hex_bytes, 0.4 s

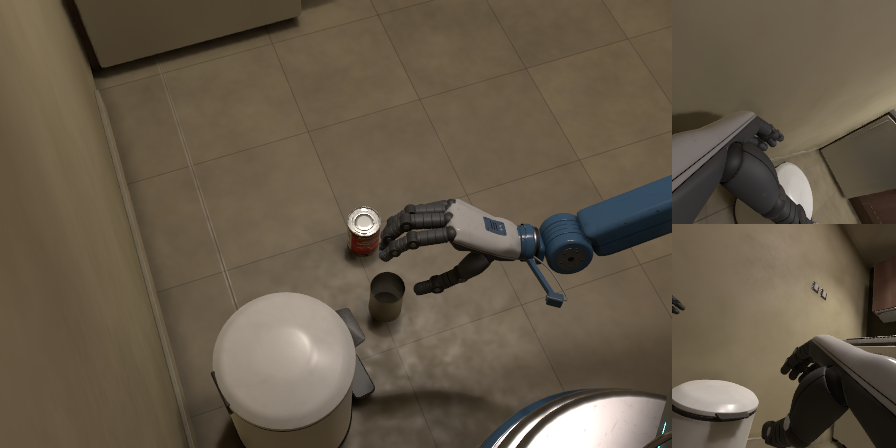R 124 1293 605, -82 53 -20, -57 -78 26, 90, tips 21 11 177, 30 122 178, 6 122 178, -18 123 173, -39 126 155. L -72 1110 207, 8 33 94, 96 -27 1, 136, tips 21 15 175, 30 -148 177, 6 -149 178, -18 -150 173, -40 -147 146. Camera 1734, 0 88 47, 100 0 0

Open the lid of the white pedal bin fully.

8B3715A2A932847490569800800800800800800800800800800800800800800800800800800800800800000800800800800800800800800800800800800800800800
